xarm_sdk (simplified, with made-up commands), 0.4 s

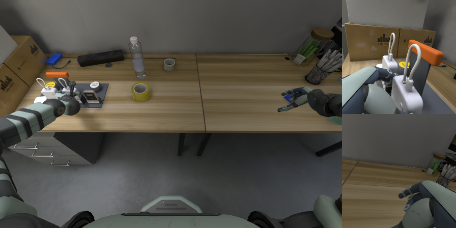R 474 -401 984, 28 50 -82, 86 -50 -1, 48, tips 12 -2 105, 12 81 105, 5 37 62, -9 34 55. L 644 498 835, 82 1 -57, 1 -100 -1, 65, tips 13 -1 105, 20 -79 105, 5 -79 105, -8 -37 46. Base. Head 0 56. Camera 126 1 1423, 56 0 -83, 0 -100 0
right.set_servo_cartesian([474.2, -401.1, 983.9, -179.5, -35.1, 59.5])
right.set_gripper_position(508)
right.move_thumb(12.1, -1.9, 104.7)
right.move_index(12.4, 80.9, 105.4)
right.move_middle(5.3, 36.9, 61.9)
right.move_ring(-8.6, 33.6, 55.4)
left.set_servo_cartesian([643.7, 498.2, 834.9, -179.3, -55.0, -0.2])
left.set_gripper_position(688)
left.move_thumb(13.0, -0.9, 104.5)
left.move_index(19.8, -78.8, 105.2)
left.move_middle(5.4, -78.6, 105.4)
left.move_ring(-8.4, -36.6, 46.5)
base.move(0.0, 0.0, 0.0)
head.move(0.0, 56.1)

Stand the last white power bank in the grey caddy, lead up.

right.set_servo_cartesian([474.1, -401.0, 984.0, -179.4, -35.2, 59.4])
right.set_gripper_position(502)
right.move_thumb(12.1, -1.6, 104.8)
right.move_index(12.9, 81.3, 105.3)
right.move_middle(5.3, 36.2, 61.4)
right.move_ring(-8.6, 33.6, 55.5)
left.set_servo_cartesian([623.0, 488.9, 873.9, -179.3, -55.0, -0.1])
left.set_gripper_position(793)
left.move_thumb(13.0, 6.1, 104.1)
left.move_index(19.8, -84.8, 105.2)
left.move_middle(5.4, -85.8, 105.4)
left.move_ring(-8.4, -36.1, 48.5)
base.move(0.0, 0.2, 0.0)
head.move(0.1, 55.9)
